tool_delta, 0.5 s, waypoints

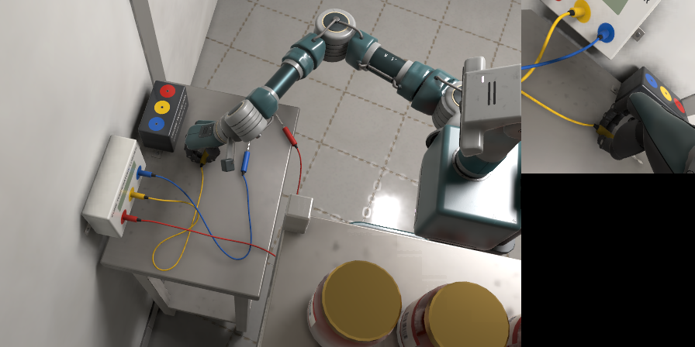R -105 1196 581, 0 100 0, -98 0 19, 11, tips 15 32 124, 23 58 125, 7 57 125, -10 40 65, -21 39 59. Base. Camera 1211, 3 91 41, 100 -3 0

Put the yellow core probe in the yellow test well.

R500501491499501501489t502522491i498490497m499490495r500500494l501500496 B500500500
